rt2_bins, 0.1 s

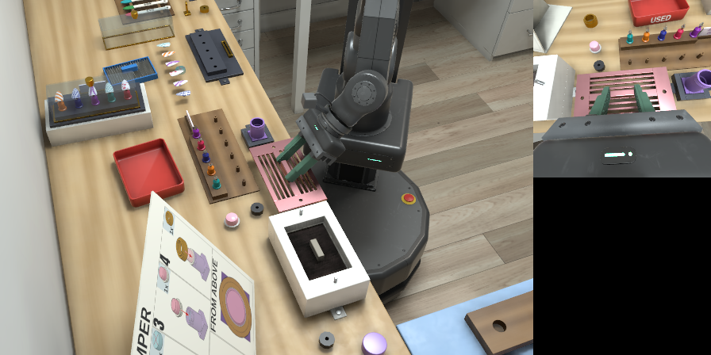R 425 -120 52, 38 -59 -72, -84 -55 1, 43. Camera 1238 26 932, -65 -15 -74, -24 97 1

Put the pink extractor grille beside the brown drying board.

0 128 128 127 128 128 128 178
